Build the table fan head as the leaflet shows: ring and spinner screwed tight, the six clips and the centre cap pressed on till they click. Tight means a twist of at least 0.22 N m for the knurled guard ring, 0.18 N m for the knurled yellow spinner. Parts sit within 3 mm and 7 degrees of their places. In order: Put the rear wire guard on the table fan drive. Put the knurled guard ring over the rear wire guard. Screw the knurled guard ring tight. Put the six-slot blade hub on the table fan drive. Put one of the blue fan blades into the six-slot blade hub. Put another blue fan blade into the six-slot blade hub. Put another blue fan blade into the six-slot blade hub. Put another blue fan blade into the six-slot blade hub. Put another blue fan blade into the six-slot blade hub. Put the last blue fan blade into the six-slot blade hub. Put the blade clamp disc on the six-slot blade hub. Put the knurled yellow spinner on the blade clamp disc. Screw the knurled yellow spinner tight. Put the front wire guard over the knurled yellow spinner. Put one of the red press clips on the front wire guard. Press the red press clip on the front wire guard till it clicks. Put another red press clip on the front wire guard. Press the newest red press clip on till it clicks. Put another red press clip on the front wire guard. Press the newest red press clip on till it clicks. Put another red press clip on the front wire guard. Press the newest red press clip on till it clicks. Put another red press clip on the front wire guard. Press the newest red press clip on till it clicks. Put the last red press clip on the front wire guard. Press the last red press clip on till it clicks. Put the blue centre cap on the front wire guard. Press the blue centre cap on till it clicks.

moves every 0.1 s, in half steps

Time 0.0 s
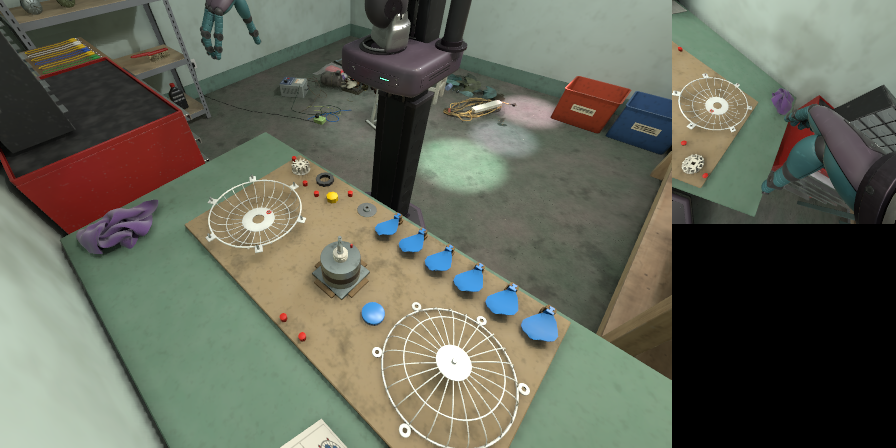C548 R439566454500600500430500429096t515488623i521606624m504606625r487607622l472604602e529470498

R500500502
B500503500
B502511500
B504522500
B506534500
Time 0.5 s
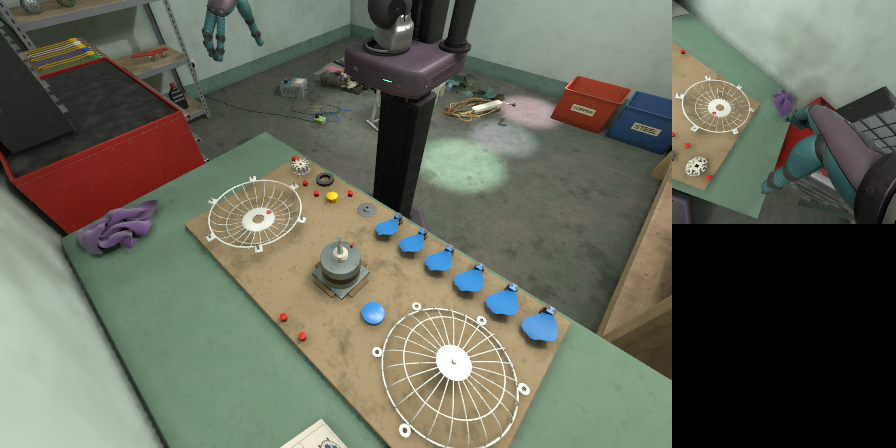C548 R442566450500600500430500429096t515488623i521606624m504606625r487607622l472604602e531470494

R506498494 B507544499
B508553499
B509560499
B510565500
B511569500
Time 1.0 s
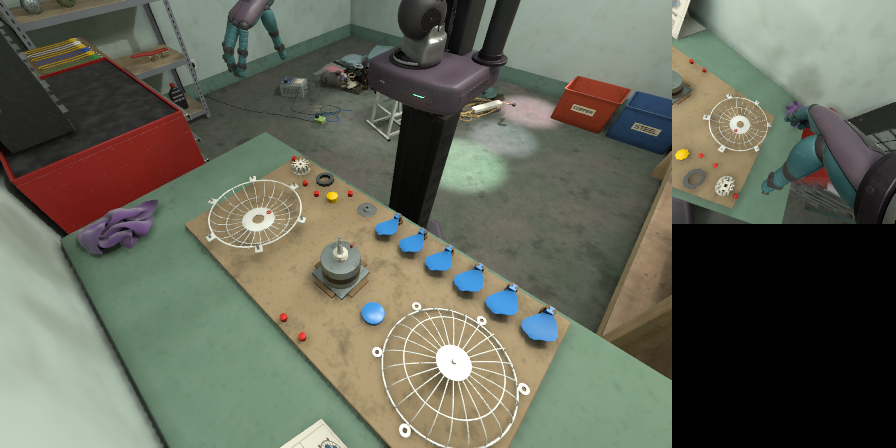C548 R458566429500600500430500429096t515488623i521606624m504606625r487607622l472604602e548470472

B511570499
B511569499
B511566499
B510562500
B509556500
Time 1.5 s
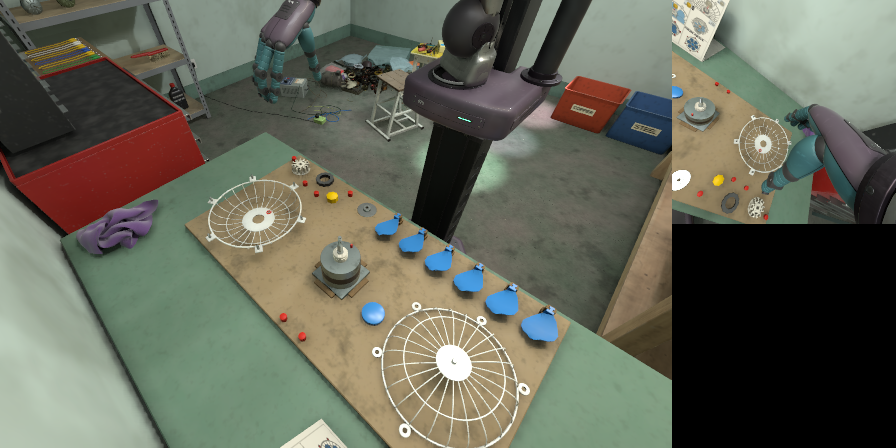C548 R478566400500600500429500429096t515488623i521606624m504606625r487607622l472604602e568470444

B507548500
B506538499
B504527499
B503516500
hold
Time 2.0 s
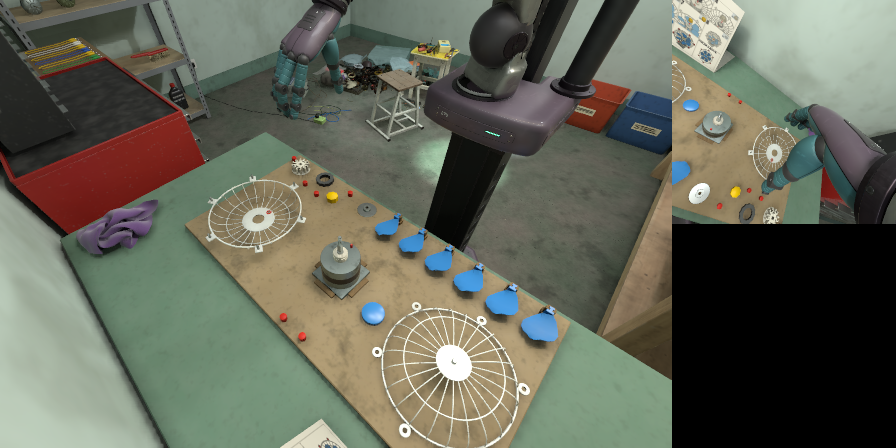C548 R489566385500600500429500429096t515488623i521606624m504606625r487607622l472604602e579470429

hold
hold
hold
hold
hold
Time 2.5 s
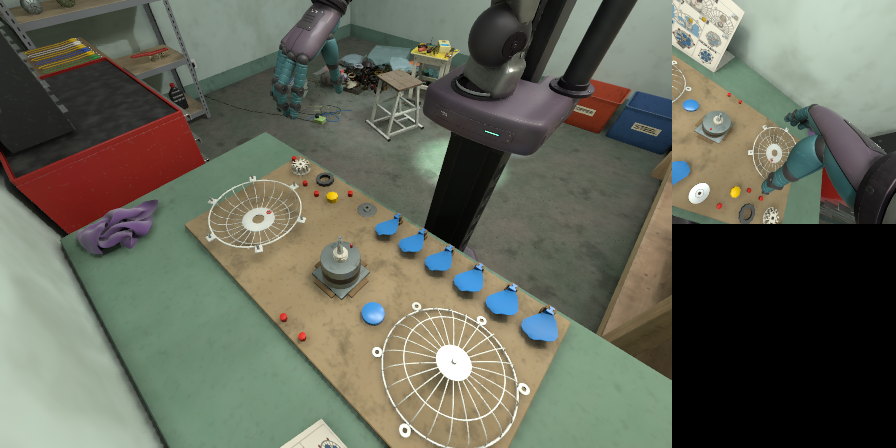C548 R489566386500600500429500429096t515488623i521606624m504606625r487607622l472604602e579470429

hold
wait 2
Ri498500500m500487500r500495501
Ri496500500m500461491r500472499l501485506
Ri495500500m501444468r501440477l505454502
Rm502454454r502442452l507437477
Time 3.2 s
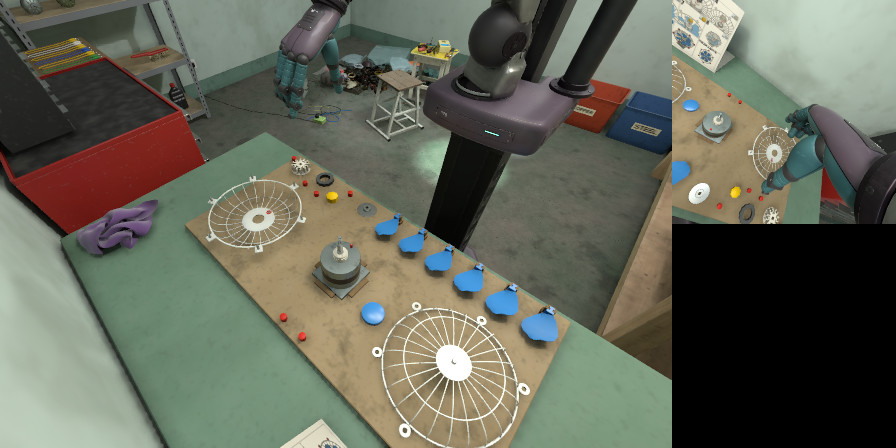C548 R489566386500600500429500429083t515488623i517606624m504565614r485572619l473584609e579470429

Ri498500500m502478461r505468448l506454454
Rm501495480r502494469l504483460
Rm500499493r500500489l501499481
Rm500500498l500501494
Rr500500498l500501497
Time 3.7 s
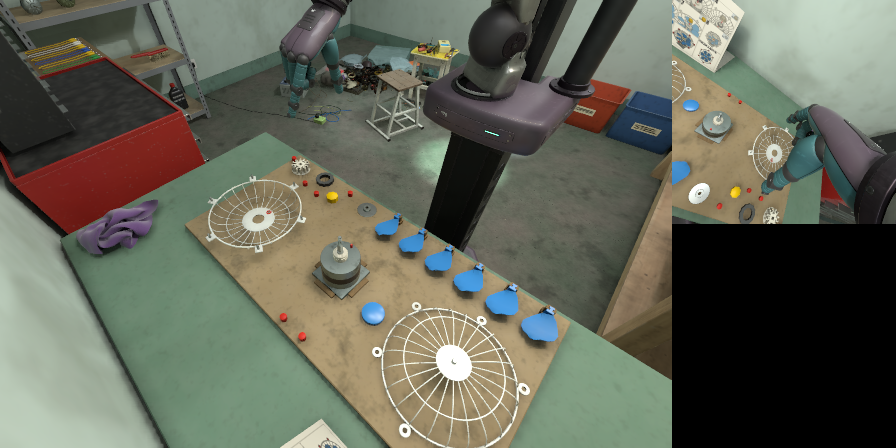C548 R489566386500600500429500429072t515488623i515605624m506544575r490540567l478538563e579470429

R494500504502496500500r500500499l500501497
R482502508504488498500
R464504513506476496500l501500499
R446508519506464494500
R432510527506452494500
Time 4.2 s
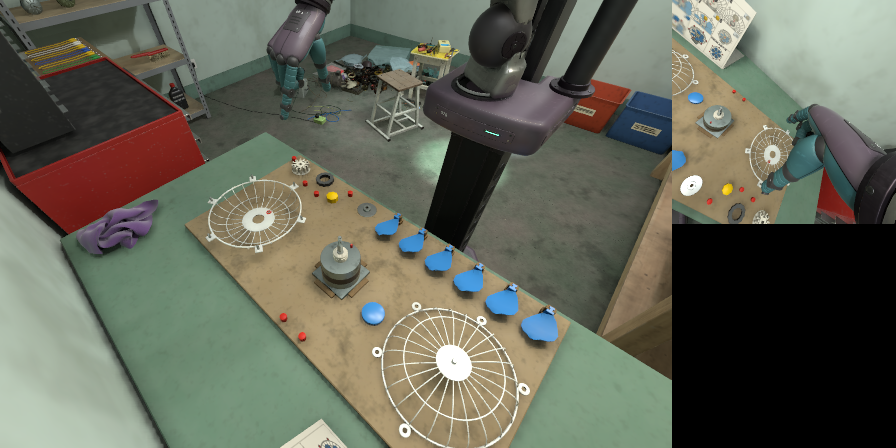C548 R483566388502600504440504420072t515488623i515606624m506544574r490540566l479539560e572470427

R423514537504444494500
R419516545500440496500
R421520551496440498500
R427520551492444502500
R441518547490452504500e410540517
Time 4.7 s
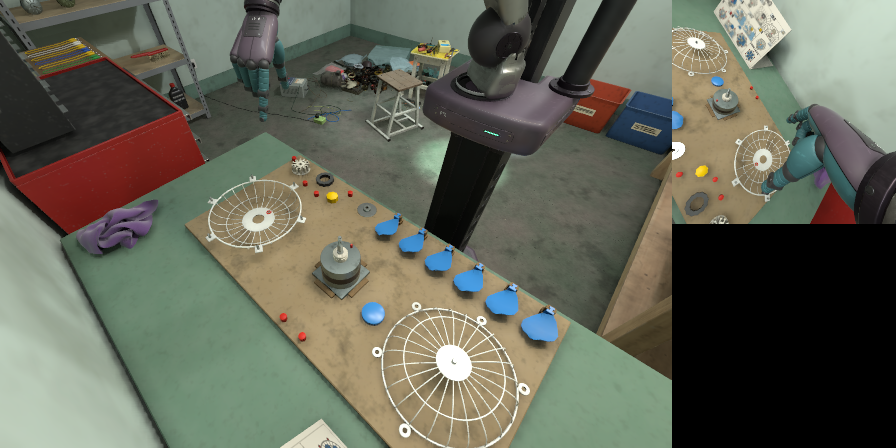C548 R467570396502600504478504403072t515488623i515606624m506544574r490540566l479539560e548477428

R457514539490464504500e432534513
R476508526494476504500
R488504514
hold
hold
hold
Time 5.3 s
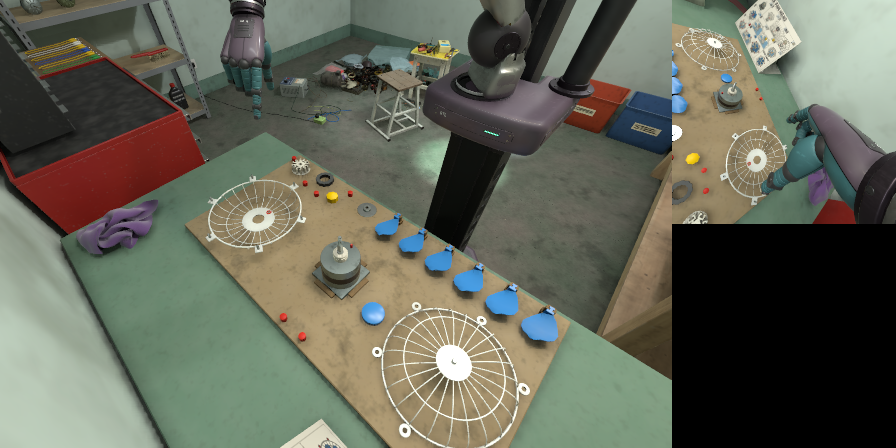C548 R462572400500600500491500400072t515488623i515606624m506544574r490540566l479539560e539481430

hold
hold
R504498502
R506498502
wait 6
R502500500
R502510500e500514500
